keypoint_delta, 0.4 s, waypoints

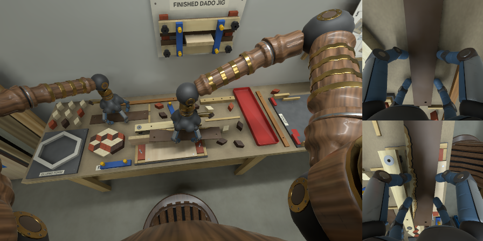R 22 674 374, 0 100 1, -67 0 -74, 86, tips 0 -52 179, 54 3 179, 3 54 179, -52 -3 178. L -397 793 562, 0 100 0, -79 0 62, 102, tips 0 61 179, 61 0 179, 0 -61 179, -61 0 179. Base. Camera 781, 0 83 55, 100 0 0

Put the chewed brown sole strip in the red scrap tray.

R620502556515501456489500543t500506498i491497497m497489498r509503498 L500500500496499502503499497i500500500m500501500r500500500 B500500500
